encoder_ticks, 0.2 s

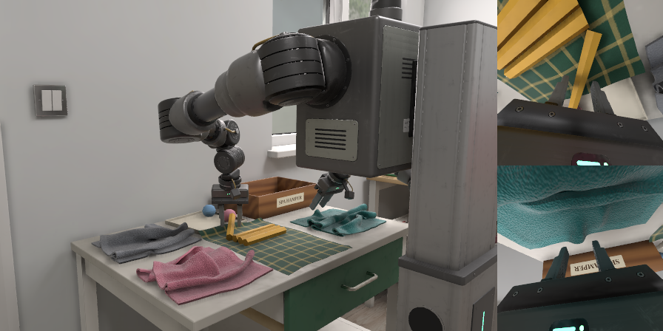R joints 10 35 -3 118 -82 -60 101, 490 -352 44, 57 0 -82, -1 100 0, 45. L joints 75 3 -96 73 -69 -17 115, 556 -4 35, 14 -13 -98, 67 74 0, 42. Torso joints 756. Base. Camera -420 796 410, 74 -66 -15, -67 -74 0
2157,2444,2012,3385,1110,1363,3196,45,2906,2080,957,2876,1262,1856,3356,42,756,0,0,2048

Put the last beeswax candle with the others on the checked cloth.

2157,2444,2012,3386,1110,1363,3196,45,2896,2075,951,2860,1275,1852,3343,42,756,0,0,2048
